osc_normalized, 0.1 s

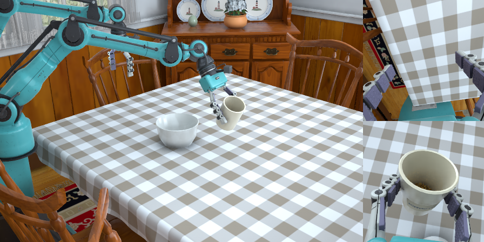R 626 -688 154, 8 -58 -81, -100 -1 -9, 74. L 571 -100 187, 0 0 -100, 0 -100 0, 116. Camera -431 -1638 775, 60 69 -41, 75 -66 -3

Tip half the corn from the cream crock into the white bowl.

[-0.008, 0.141, 0.013, 0.065, -0.010, -0.063, -0.12, 0.000, 0.000, 0.000, 0.000, 0.000, 0.000, -1.00]
